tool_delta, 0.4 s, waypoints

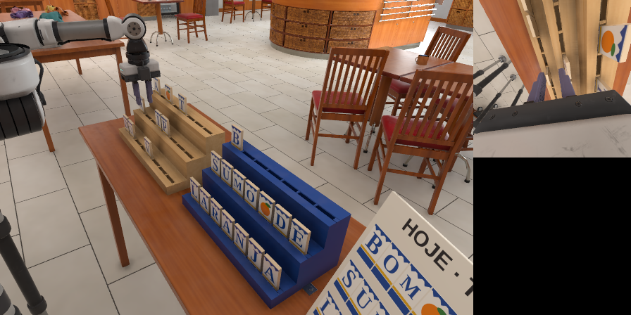R -290 398 991, 1 100 0, 83 0 56, 26. Base. Camera 592, 1 52 85, 100 -2 0

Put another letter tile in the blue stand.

R582472552500501500500
